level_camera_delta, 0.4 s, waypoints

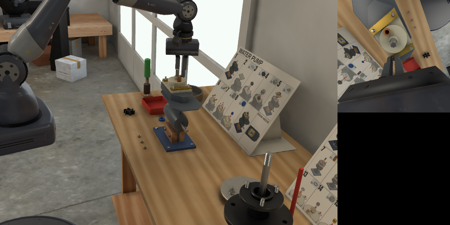R 61 463 1283, -1 100 0, -100 -1 -3, 9. Base. Camera 700, 2 43 90, 100 -4 0

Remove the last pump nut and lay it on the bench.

R500500500501399501491 B500500500
